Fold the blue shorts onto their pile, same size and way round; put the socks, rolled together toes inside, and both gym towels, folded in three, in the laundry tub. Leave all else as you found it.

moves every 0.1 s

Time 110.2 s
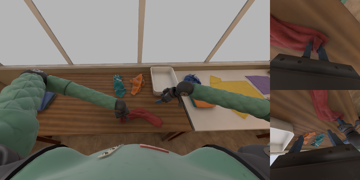C553 R543647341454586522439488422081e682592274 L473697323500600500408500460015e358590334 E500552

L500502499
L499502499500499500493
L500502499
hold
L500502500
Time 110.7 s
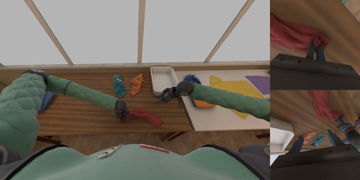C553 R543647341454586522439488422081e682592274 L473697323501600500409500460008e359591335 E500552

hold
L500501499
hold
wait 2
L501495500
L502488501
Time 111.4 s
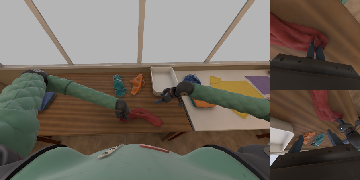C553 R543647341454586522439488422081e682592274 L474696323500600500409500460007e359590335 E500552

L504480503
L505475503500500500495
L506472504
L506472504
L506471505500499500500
